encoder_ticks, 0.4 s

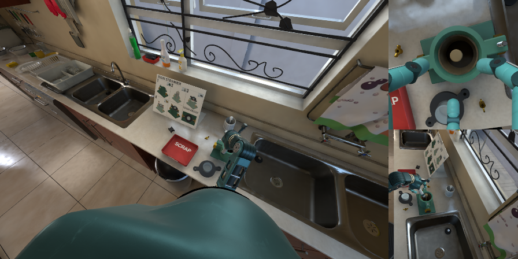R joints 10 9 124 32 -84 137, 512 -7 171, 35 -1 -94, -72 -64 -26, 70, tips 0 -44 153, 37 21 153, -37 22 152. Torso joints 812. Base. Camera 99 29 799, 55 24 -80, 40 -92 0
2156,2154,3457,2406,1090,3607,70,0,-44,153,37,21,153,-37,22,152,812,0,0,2048

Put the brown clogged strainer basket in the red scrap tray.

2172,2156,3426,2415,1139,3581,70,0,-44,153,37,21,153,-38,22,152,812,0,0,2048
